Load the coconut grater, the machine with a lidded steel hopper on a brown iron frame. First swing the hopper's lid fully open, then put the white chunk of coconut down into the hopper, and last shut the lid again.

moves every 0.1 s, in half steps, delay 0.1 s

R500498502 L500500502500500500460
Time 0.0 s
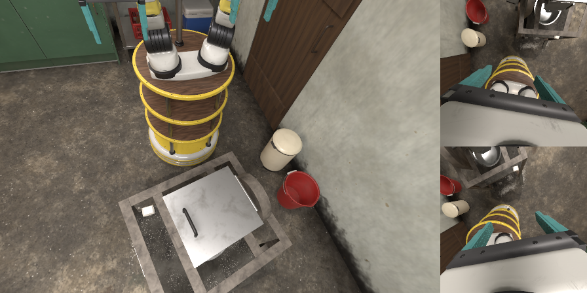C559 R445600386500600500407500464110e435561468 L535590417500600500406500465110e535561496

L496506490496500501460
L489516471492498499460
L481526447487496498500
L475538423481494497500
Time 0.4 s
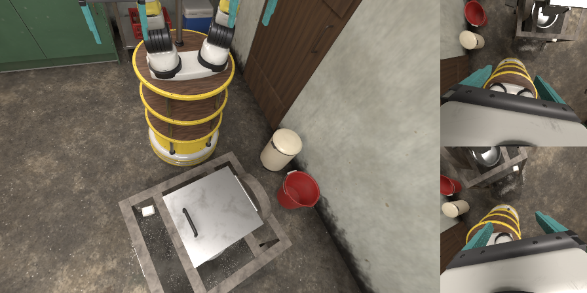C559 R445600386500600500407500464110e435561468 L533593412500600496407499463106e535561496

L471546412477492498460
L470546408475492498462
L470546406475492496500
L470548406475492496500
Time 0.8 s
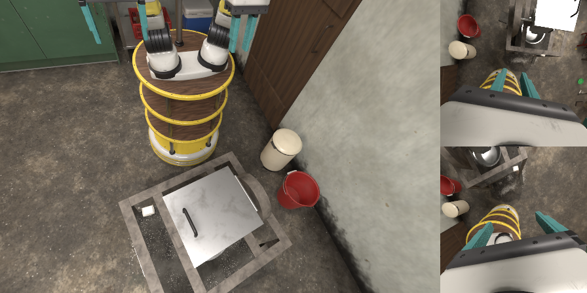C559 R445600386500600500407500464110e435561468 L527603392503598481409495459036e534561490

L470546406475494498500
L471546403475494498500
R501500504 L469546404473492497500
L470546406473492497500
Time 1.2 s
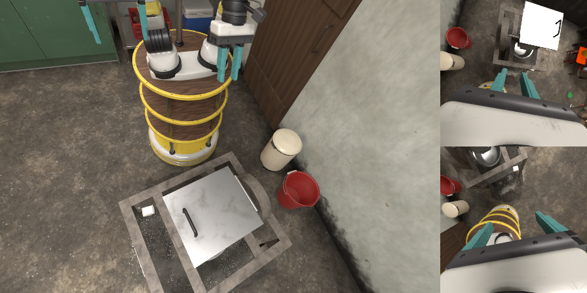C559 R445600386500600500407500464110e435561468 L520614370507593464411489455036e532563482

L470544406475492498500
L470546406475492498500
L472546405473494497500
L472544405473494497500
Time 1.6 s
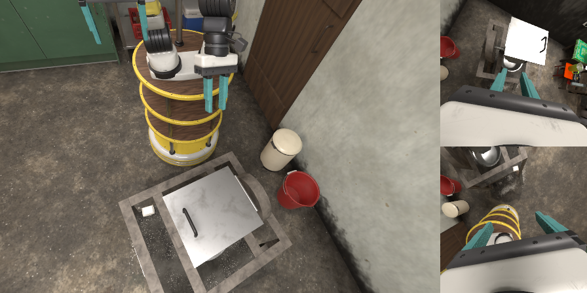C559 R445600386500600500407500464110e435561468 L513625349512585449414483452036e527566471

L472542405475492498500
L470544406475492498500
L472544405475492496500
R501498504 L472542407475492496500
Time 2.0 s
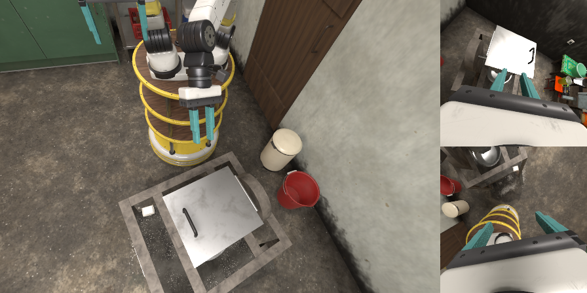C559 R445600386500600500407500464110e435561468 L507635327517575436416476451036e519572457

L474544407475494496500
L476544407475494496500
L482546406477494498500
L490548406482494499500
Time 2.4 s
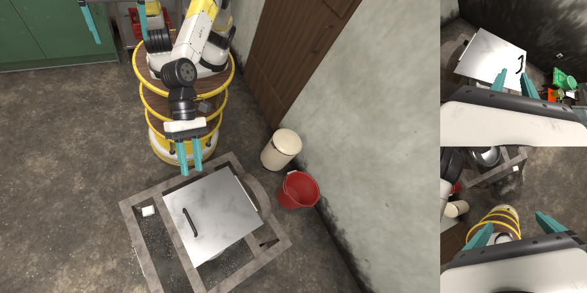C559 R445600386500600500407500464110e435561469 L500646306522562425418470451036e507583443

L500548407486496498500
L509550409487498498500
L516548418491498497500
L519540432
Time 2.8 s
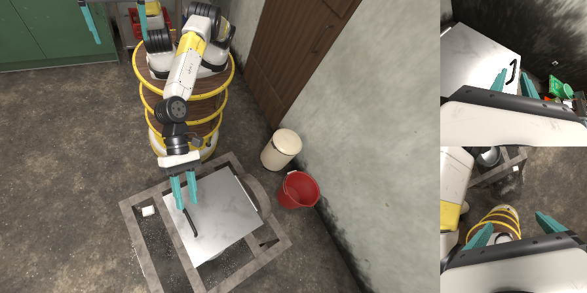C559 R445600386500600500407500464110e435561469 L500658285525555421419467451036e500602427

L518530452496500501500
L515520469
L509510482
hold
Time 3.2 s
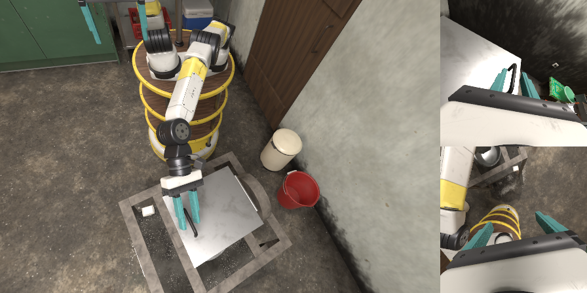C559 R445600386500600500407500464110e435561469 L503664275525554420419466452036e502618417

hold
L503496504500500500464
hold
hold
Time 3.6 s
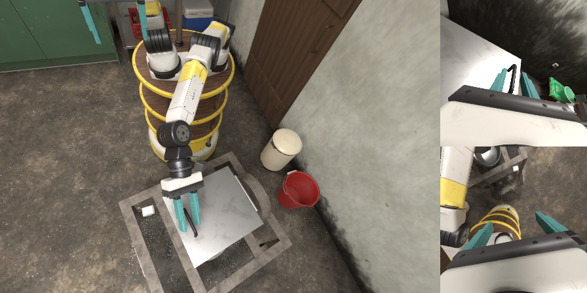C559 R445600386500600500407500464110e435561469 L503664274525554420419466452036e503620416

hold
hold
hold
hold
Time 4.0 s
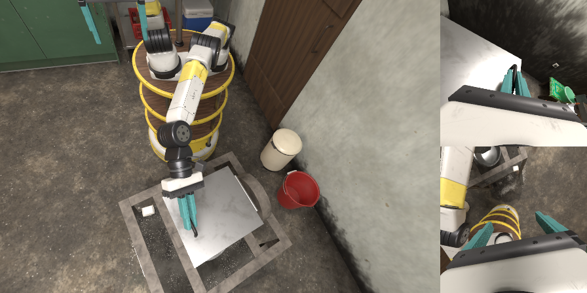C559 R445600386500600500407500464110e435561469 L504665274525554420420466451010e503621416

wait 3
L499496506
L499494506
hold
hold
L501476508495502505500
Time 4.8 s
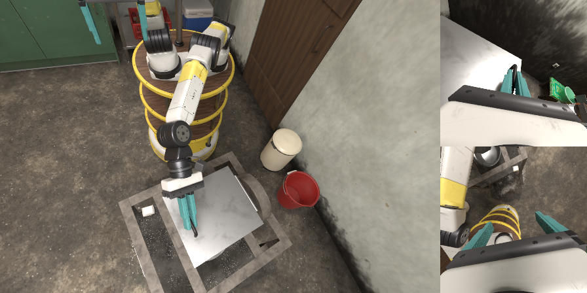C559 R445600386500600500407500464110e435561469 L504665274525554420420466451010e503620416

L506456511492502512500
L513430516487502520500
L522414521484500525500
L533406527482500527500
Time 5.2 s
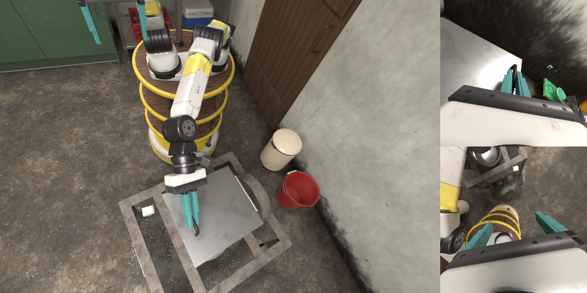C559 R445600385500600500407500464110e435561469 L505657275520552417423456454010e505612419

L540408530480500528500
L547414535480500528500
L553418539481500530500
L560424542481500530500
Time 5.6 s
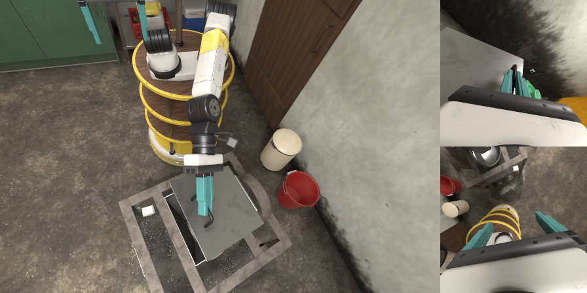C559 R445600386500600500407500464110e435561469 L513639280509544411435434461010e514596429

L565434546481500530500
L569442547480498528500
L573450548480498528500
L578458551481498530500
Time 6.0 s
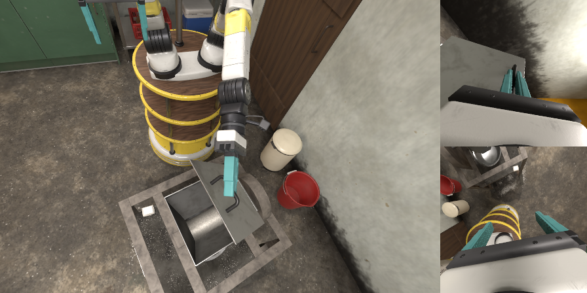C559 R445600386500600500407500464110e435561469 L527626288500532405453416472010e526584440

L580468553483500529500e560478540
L580480553482500527500e554486533
L578488551483498529500
L580498551483498529500
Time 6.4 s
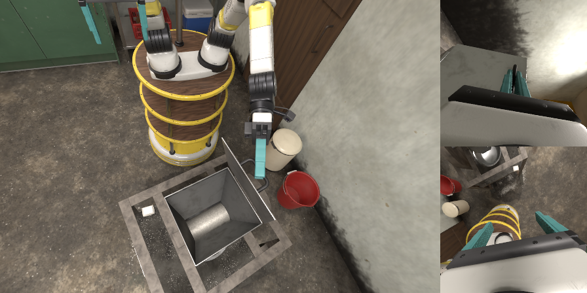C559 R445600386500600500407500464110e435561469 L545619299494517402474405485010e539578449

L578506550484500527500
L566512543486500525500
L553514536487498520500
L539512528493498515500
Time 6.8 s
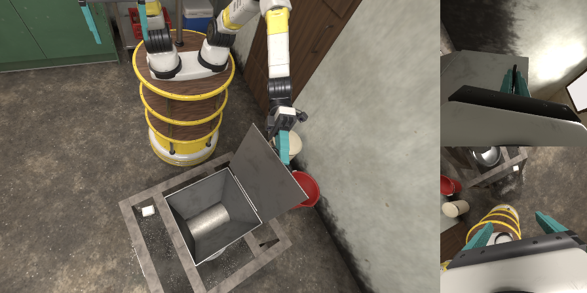C559 R445600386500600500407500464110e435561469 L561621309492503400496400498010e550578454

L526508520495500509500
L512502512499500504500
hold
hold
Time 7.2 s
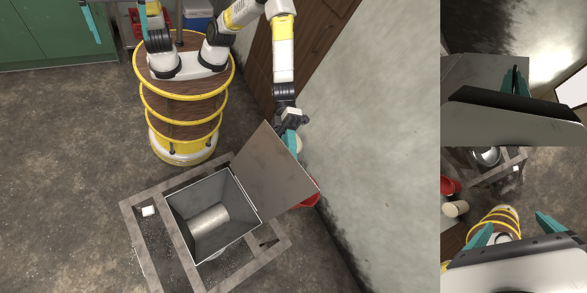C559 R445600386500600500407500464110e435561469 L568624313493497400504400503010e554580454

R499520496498500500460
R500544488
R501568480498502498500
R501586471496502499500
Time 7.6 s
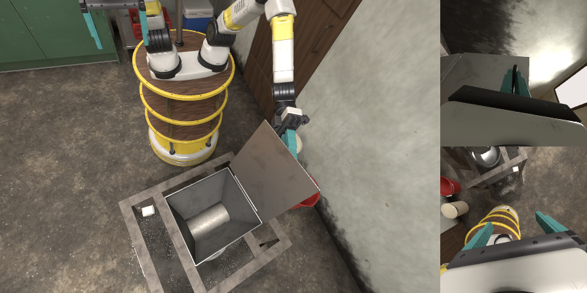C559 R445605384500600500407500464110e435561469 L568624313493497400504400503010e554580454

R501596469494500499500
R500598467493500497500
R500600467493502497500
R503600469494502499500
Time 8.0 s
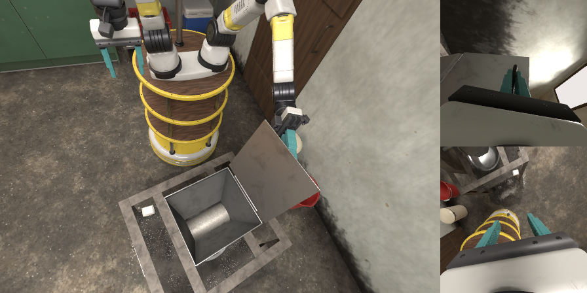C559 R446626377501600497406500465070e435561467 L568624313493497400504400503010e554580454

R503600469494502499500
R500598467494502499500
R500600467494502499500
R500600467494500499500
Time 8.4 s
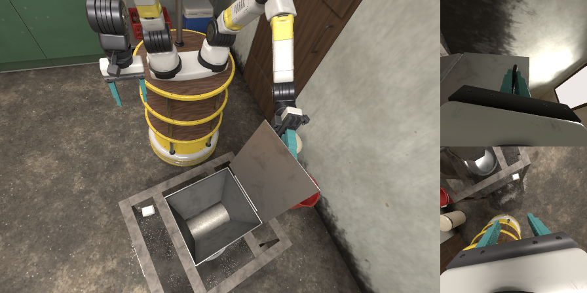C559 R446649369502600493406499467070e436562460 L568624313493497400504400503010e554580454

R500598467494500499500
R502598467494502499500
R502600467493502497500
R500600467493502497500
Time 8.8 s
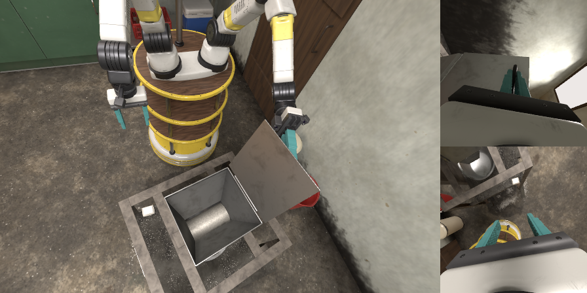C559 R447672361503599489405499467070e437565448 L568624313493497400504400503010e554580454

R500600467494502499500
R502598467492500499500
R502598467489502498500
R502598465489502498500
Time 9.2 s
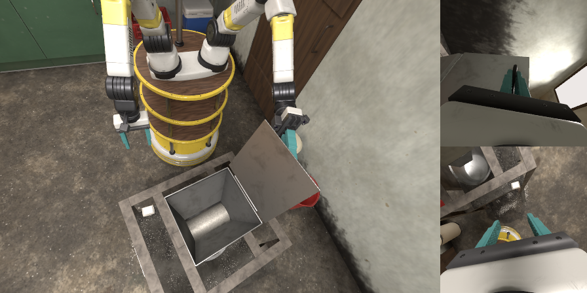C559 R447695353504599485405499468070e439571432 L568624313493497400504400503010e554580455

R502600465487502498500
R502600465485504496500
R502598465485504494500
R504598463483504495500
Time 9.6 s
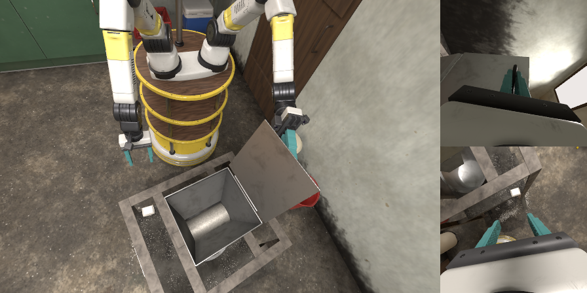C559 R447718345505597477404498471070e439582415 L568624313493497400504400503010e554580455

R504598463481504495500
R502598463479506496500
R501598461477506494500
R503596459475506494500
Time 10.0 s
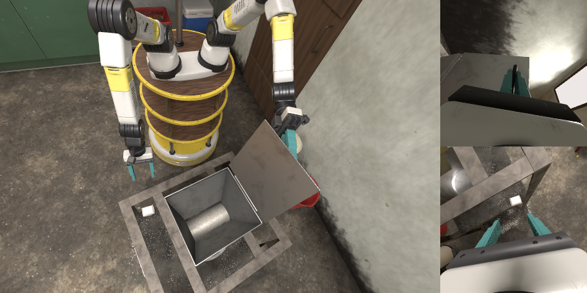C559 R448740337508593464403498475070e436598400 L568624313493497400504400503010e554580455

R503596459475506494500
R505596461472506493500
R502592463472508493500
R502584465474506492500
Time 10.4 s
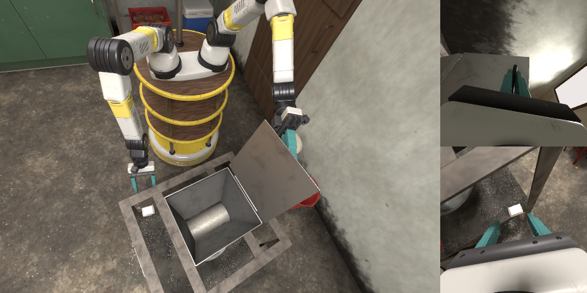C559 R448763328510584447402499480070e432621388 L568624313493497400504400503010e554580455

R503566471479504496500
R501544482485504496500
R503520491491502497500
R500504498
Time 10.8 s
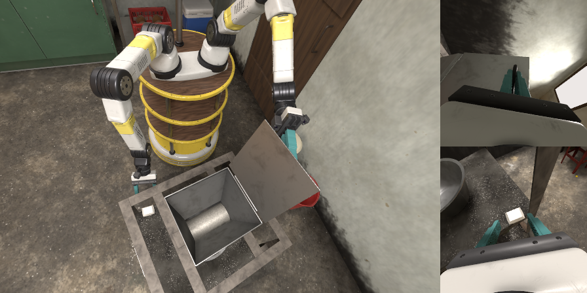C559 R449778322511575435401500484070e429641382 L568624313493497400504400503010e554580455

hold
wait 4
R500496502
hold
hold
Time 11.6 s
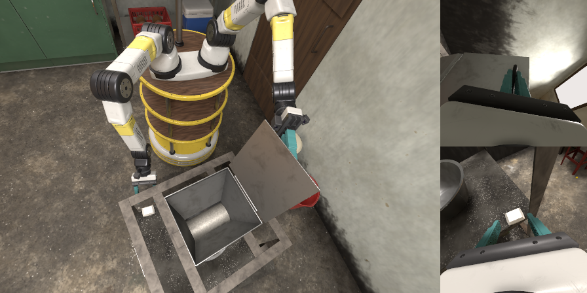C559 R448779321511574434401500484070e428642382 L568624313493497400504400503010e554580455

hold
R504512489
R506528475
R507536468
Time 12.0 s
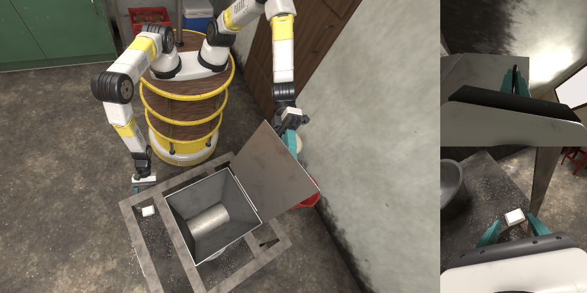C559 R449781319511574434401500484070e429643382 L568624313493497400504400503010e554580455

R505536469
R504530477
R504522485500500500496
R504518485
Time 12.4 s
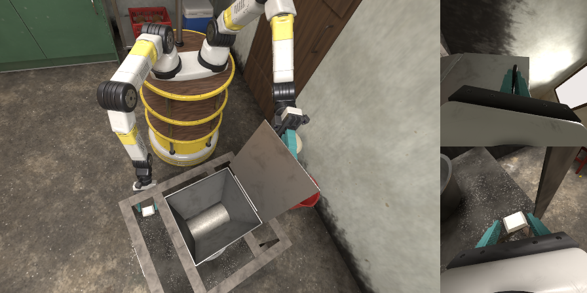C559 R450789313511574434401500484070e430653381 L568624313493497400504400502010e554580455

R502516487
R501508494
hold
R500498502500500500496
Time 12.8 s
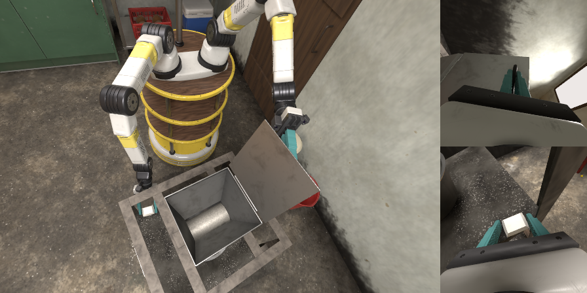C559 R450792310511574434401500484066e431657380 L568624313493497400504400502010e554580455

hold
R500498502500500500496
hold
hold
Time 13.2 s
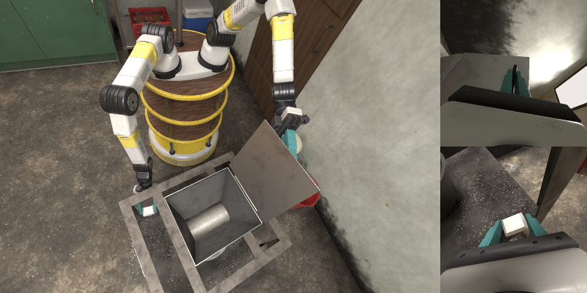C559 R450792310511574434401500484061e431657380 L568624313493497400504400502010e554580455

hold
R498484513498500500496
R496468523
R494452536
R495438543502498502500
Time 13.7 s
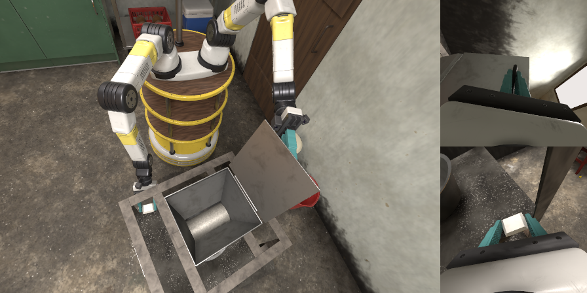C559 R450787314511574433401500484061e431654380 L568624313493497400504400502010e554580455

R500424549507492503500
R509412549511484506500
R514406546515478507500
R518404544518474509500
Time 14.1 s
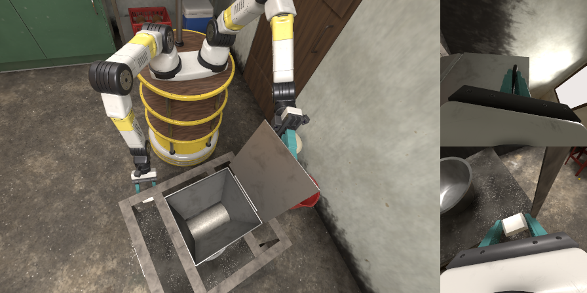C559 R450770324514578439403498476061e430634384 L568624312493497400504400502010e554580455

R519402541518474511500
R521402539518474509500
R524400534515476507500
R527398526514478508500
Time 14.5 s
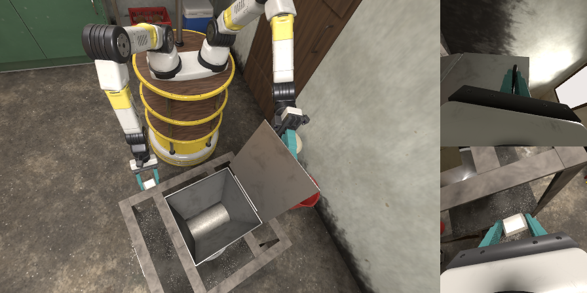C559 R454749333518586453410495457061e431610393 L568624313493497400504400503010e554580454

R532398519513482506500
R536400510511486504500
R539400501507490503500
R541400493504492501500
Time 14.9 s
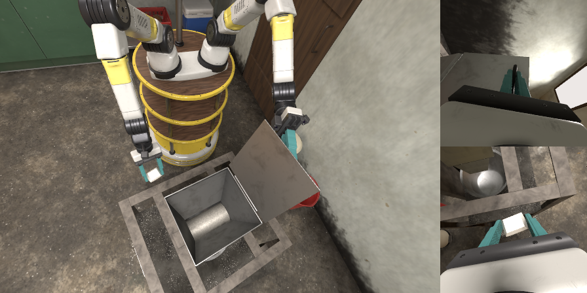C559 R462727336520591462416496446061e431593406 L568624313493497400504400503010e554580454

R544404486
R547406480
R550408475500502498500
R550408473499504496500
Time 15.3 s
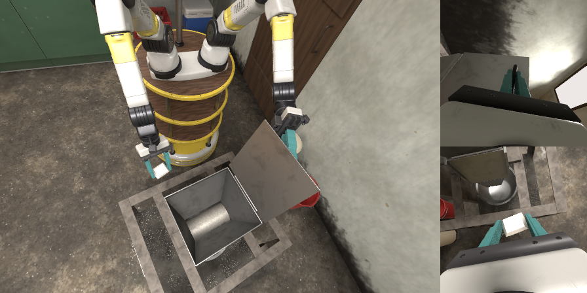C559 R472706332520591464417496444061e434583415 L568624313493497400504400503010e554580454

R550408471497504496500
R548408471
R548410473498502498500
R550410473497502496500
